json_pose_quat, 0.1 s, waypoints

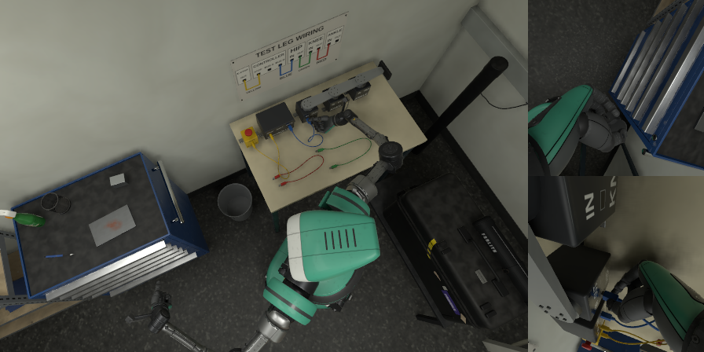R 398 -603 48, 89 45 -6, -3 -7 -100, 0, tips 17 37 123, 16 58 125, 7 45 63, -10 43 56, -22 42 51. L 517 458 194, 64 -63 -45, 6 -54 84, 13, tips 15 -27 124, 15 -67 125, 6 -43 74, -10 -40 66, -22 -39 60. Base. Camera 75 167 1620, 22 -23 -95, -84 -54 -6
{"right": {"position": [0.398, -0.603, 0.048], "rotation": [0.576, -0.628, 0.366, -0.374], "gripper": 0.000, "thumb": [0.017, 0.037, 0.123], "index": [0.016, 0.058, 0.125], "middle": [0.007, 0.045, 0.063], "ring": [-0.010, 0.043, 0.056], "little": [-0.022, 0.042, 0.051]}, "left": {"position": [0.517, 0.458, 0.194], "rotation": [0.441, 0.831, 0.184, 0.285], "gripper": 0.013, "thumb": [0.015, -0.027, 0.124], "index": [0.015, -0.067, 0.125], "middle": [0.006, -0.043, 0.074], "ring": [-0.010, -0.040, 0.066], "little": [-0.022, -0.039, 0.060]}, "base": [0.000, 0.000, 0.000]}

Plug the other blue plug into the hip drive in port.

{"right": {"position": [0.408, -0.607, 0.053], "rotation": [0.576, -0.626, 0.366, -0.378], "thumb": [0.021, 0.067, 0.109], "index": [0.023, 0.025, 0.108], "little": [-0.021, 0.041, 0.052]}, "left": {"position": [0.519, 0.457, 0.194], "rotation": [0.440, 0.831, 0.185, 0.284], "index": [0.015, -0.066, 0.125], "middle": [0.006, -0.044, 0.074], "little": [-0.021, -0.039, 0.060]}}
